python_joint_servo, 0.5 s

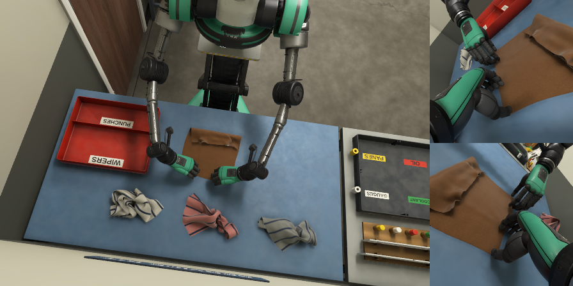R joints 49 18 -38 52 75 -74 -75, 560 -111 840, 1 2 -100, 10 99 2, 51, tips 15 14 124, 21 80 125, 4 80 126, -13 80 122, -27 83 109. L joints 58 10 -48 38 82 -70 -79, 577 60 842, 1 -3 -100, -4 100 -3, 53, tips 15 -13 125, 21 -81 126, 4 -81 125, -13 -81 122, -28 -83 110. Torso joints 330. Base. Camera 909 -25 2083, -36 2 -93, -13 99 7
right.servo_j([0.857, 0.311, -0.665, 0.911, 1.301, -1.291, -1.305])
right.gripper.move(0.051)
right.move_thumb(0.015, 0.014, 0.124)
right.move_index(0.021, 0.080, 0.125)
right.move_middle(0.004, 0.080, 0.126)
right.move_ring(-0.013, 0.080, 0.122)
right.move_little(-0.027, 0.083, 0.109)
left.servo_j([1.014, 0.180, -0.838, 0.664, 1.428, -1.226, -1.382])
left.gripper.move(0.053)
left.move_thumb(0.015, -0.013, 0.125)
left.move_index(0.021, -0.081, 0.126)
left.move_middle(0.004, -0.081, 0.125)
left.move_ring(-0.013, -0.081, 0.122)
left.move_little(-0.028, -0.083, 0.110)
torso.move(0.330)
base.move(0.000, 0.000, 0.000)

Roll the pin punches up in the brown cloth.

right.servo_j([0.862, 0.293, -0.662, 0.864, 1.307, -1.282, -1.336])
right.move_index(0.021, 0.079, 0.125)
right.move_middle(0.004, 0.081, 0.126)
left.servo_j([1.012, 0.168, -0.838, 0.632, 1.425, -1.210, -1.408])
left.gripper.move(0.052)
left.move_thumb(0.015, -0.013, 0.124)
left.move_middle(0.004, -0.082, 0.125)
